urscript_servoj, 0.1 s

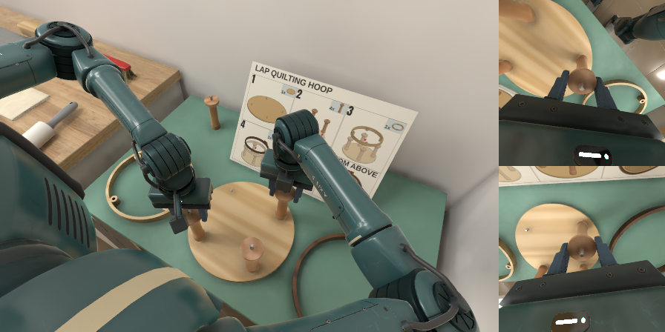R joints 53 41 -65 103 -117 95 44, 437 -184 126, 0 0 -100, 19 -98 0, 47. L joints 80 9 -106 113 -107 79 -44, 283 -28 126, 0 0 -100, -47 88 0, 47. Torso joints 505. Base. Camera 121 -280 658, 52 31 -80, 50 -86 -1
servoj([0.9261, 0.7175, -1.1387, 1.8039, -2.0341, 1.6528, 0.7751]) # right
rq_move(146) # right
servoj([1.3916, 0.1512, -1.8440, 1.9801, -1.8616, 1.3749, -0.7653]) # left
rq_move(147) # left
set_torso([0.505])
set_base([0.000, 0.000, 0.0000])

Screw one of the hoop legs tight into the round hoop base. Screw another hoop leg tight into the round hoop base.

servoj([0.8798, 0.6998, -1.0740, 1.8059, -2.0666, 1.6912, 1.2452]) # right
rq_move(151) # right
servoj([1.4389, 0.1406, -1.8803, 1.9847, -1.8343, 1.3289, -1.2451]) # left
rq_move(151) # left
set_base([0.000, 0.000, -0.0001])
